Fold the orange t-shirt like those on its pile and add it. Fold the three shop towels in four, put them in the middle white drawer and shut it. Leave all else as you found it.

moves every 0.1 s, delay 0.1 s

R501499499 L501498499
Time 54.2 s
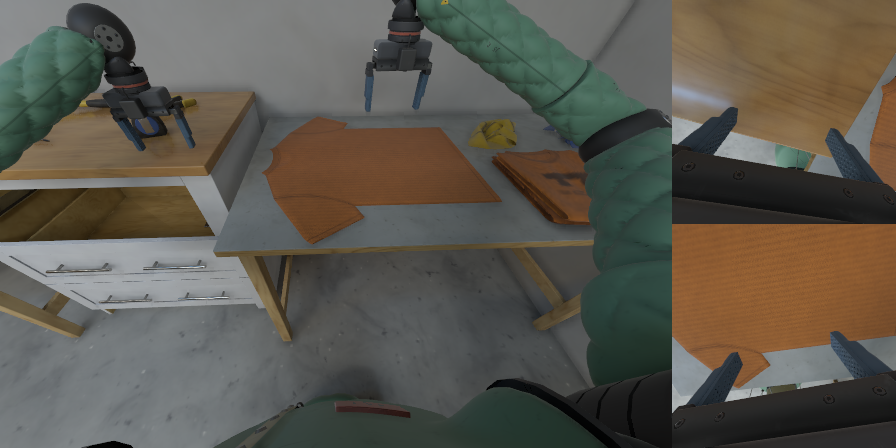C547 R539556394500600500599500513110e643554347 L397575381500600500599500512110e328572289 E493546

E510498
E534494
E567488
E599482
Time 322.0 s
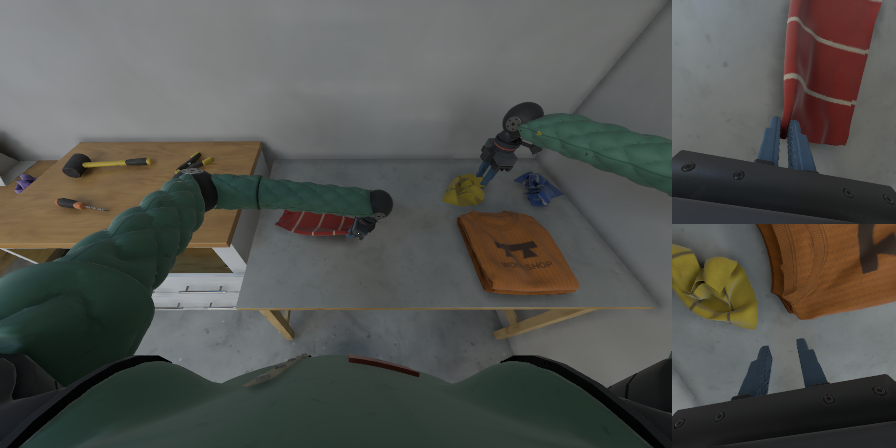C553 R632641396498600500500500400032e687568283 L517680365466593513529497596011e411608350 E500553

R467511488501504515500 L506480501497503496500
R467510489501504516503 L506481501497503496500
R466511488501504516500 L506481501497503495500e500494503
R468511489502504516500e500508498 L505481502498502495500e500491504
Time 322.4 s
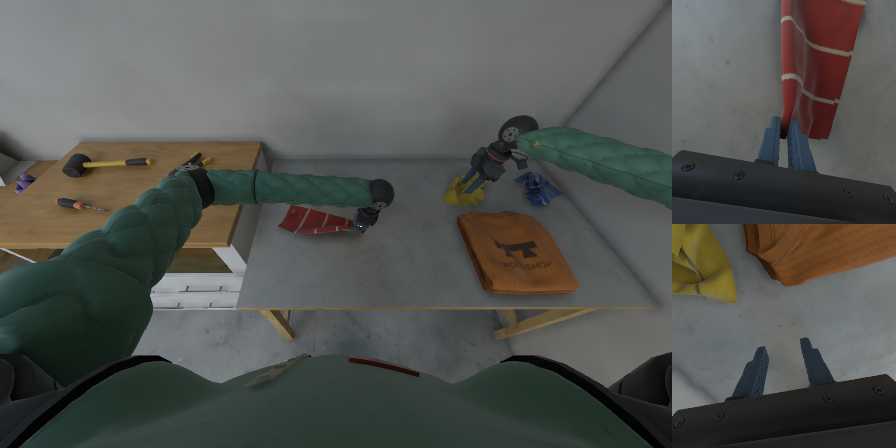C553 R618646392476597502494500400040e688571280 L520672366473596511533499594011e409606350 E500553

R467512489502504516500 L505480502497502495500
R467511489501504516504 L506479502497503495500
R467512488501504516500 L506480501498503496500
R467512489502504516500 L506480501498503496500
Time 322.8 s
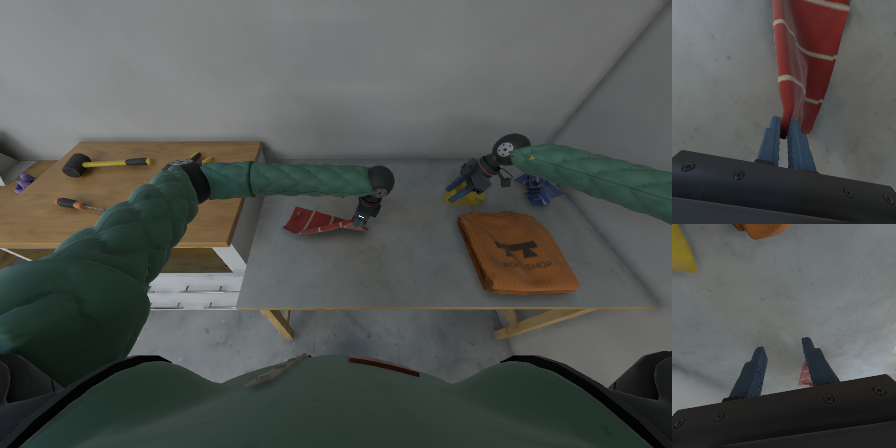C553 R604652387454589506488500401044e689574277 L522664368480598508537500593011e408602351 E500553

R467511489503504515500 L506480501498503496500
R467512489504504515503 L506479502499503497500
R467512489503504515500 L506479502499503497500
R466512488503503515500 L506479502499503497500e505490505
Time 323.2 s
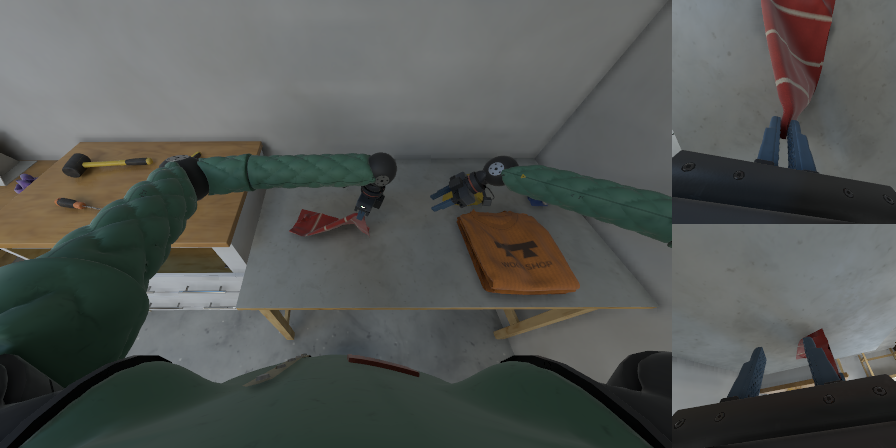C553 R590658383436576513482501402047e690579273 L526655369485599506541500591011e408600352 E500553

R467512489504503515500 L506479501498503497500
R467513489504504515503 L507478501498503496500
R467513489503504515500e493523503 L507478502498503496500
R470511490503503514500 L506480502499502497500
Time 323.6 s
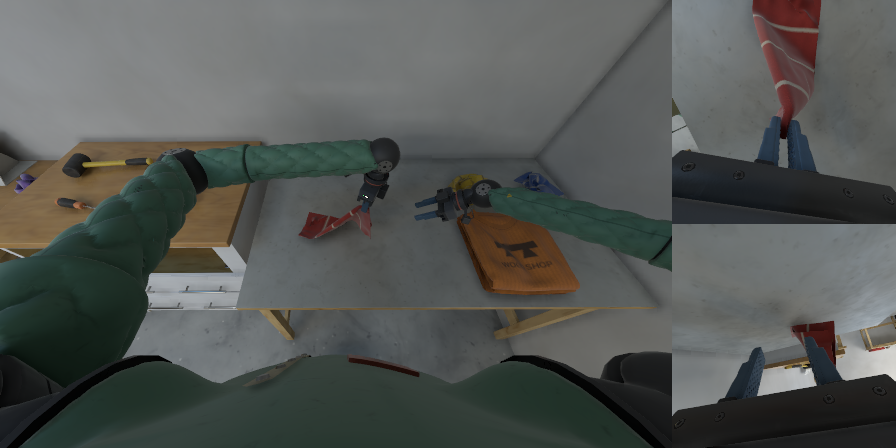C553 R575664379422559520476501403050e689586272 L529646370491599504545500589011e408596354 E500553

R481506493502502508500 L503487501
R492502496
L499498498500501500500
hold
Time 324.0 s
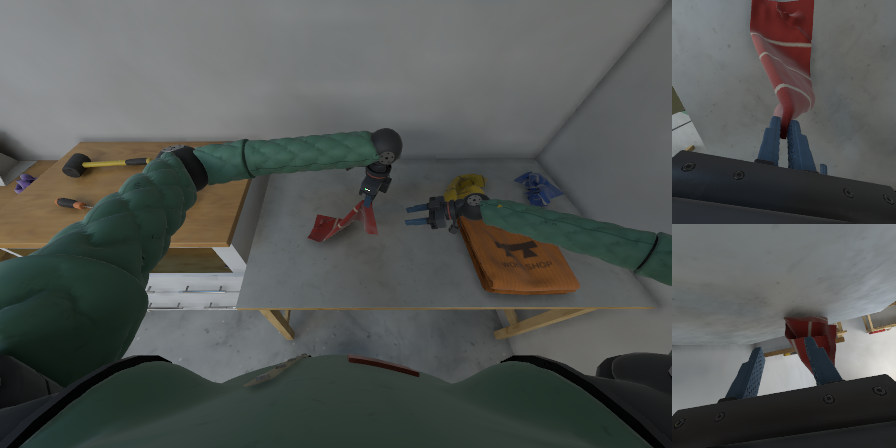C553 R569667377417551523474500403050e687591271 L530642370493600504546500589011e409594355 E500553

hold
hold
hold
hold
hold
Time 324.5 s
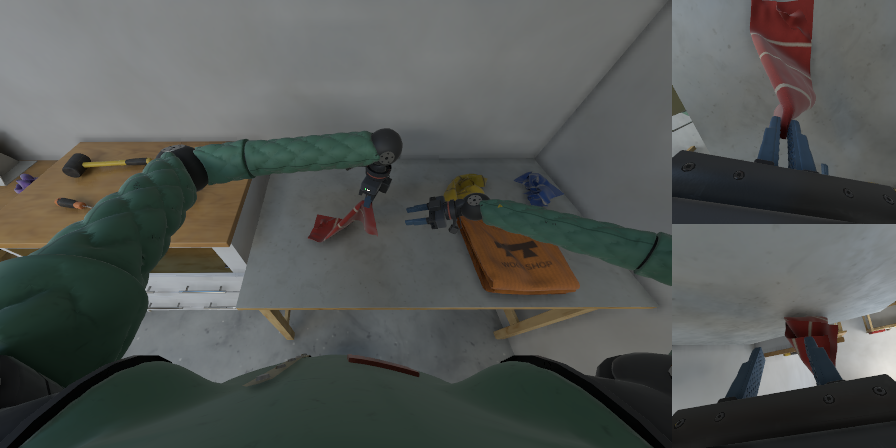C553 R569667377417551523474500403050e687591271 L530642370493600504547500588011e409594355 E500553

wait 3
R485495486501504504514
R471493473503509507528
R465493466503512507500
R465492467503512507529
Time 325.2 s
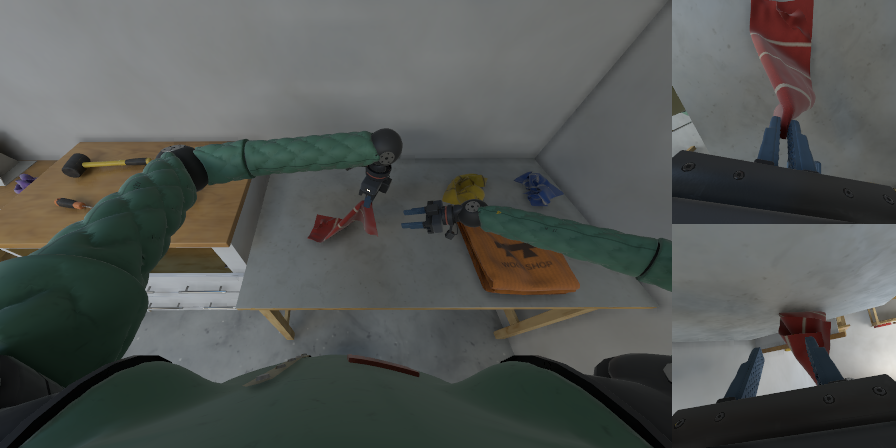C553 R563666371416546529468501405063e688592268 L530642370493600504547500588011e409594354 E500553

R466492469503511507500
R467494472503511506500
R470499487502507504500 L499499500
R473504504
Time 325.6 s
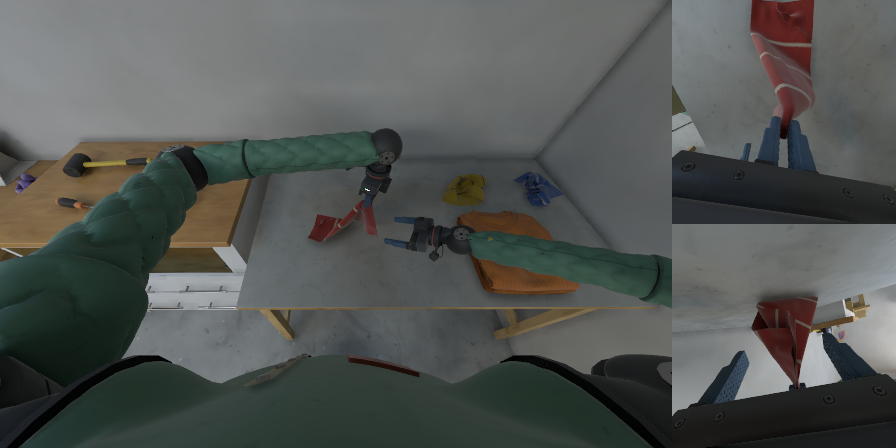C553 R549663358418536545452501412092e689593267 L530642371493600504547500588011e409594355 E500553

R474508512
R475508512
R475508511
R477507511
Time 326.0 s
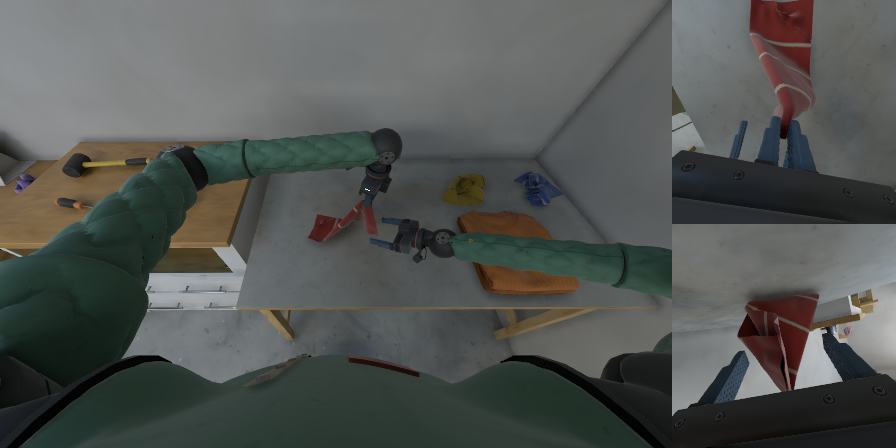C553 R539667362419534547450500413092e683595280 L530642371493600504547500588011e409594355 E500553

R485503506
R494500501
hold
R499498499500500500483
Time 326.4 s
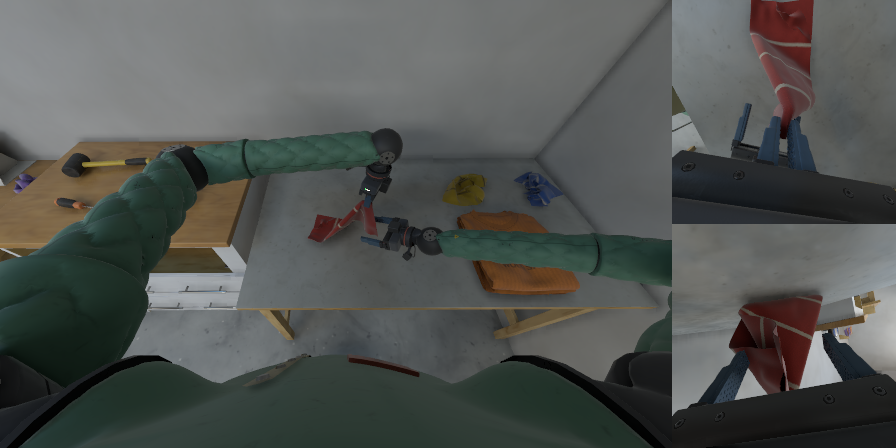C553 R533669365419535547450500413092e679596288 L530642370493600504547500588011e409594354 E500553

hold
hold
hold
R499498499500500500483
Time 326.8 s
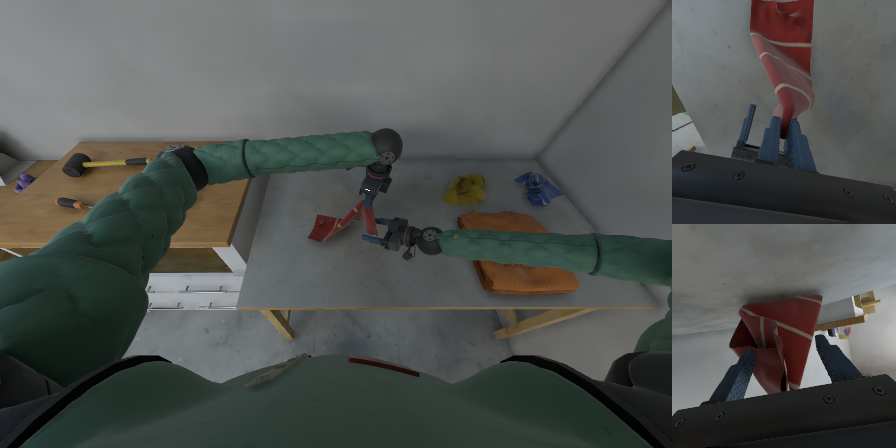C553 R533669365419534547450500413075e679597288 L530642370493600504547500588011e409594355 E500553

hold
hold
R498498499500500500484
hold
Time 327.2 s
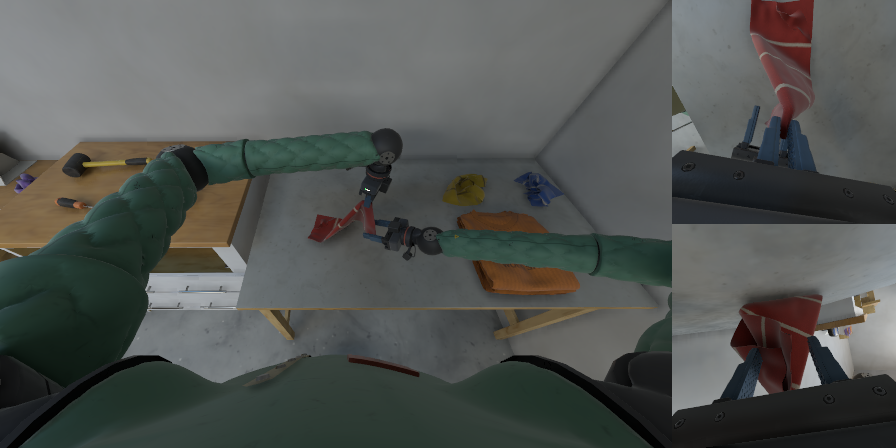C553 R533669365419534547450500413058e679597287 L530642370493600504547500588011e409594355 E500553

R499498499501500500483
R499498499
hold
hold
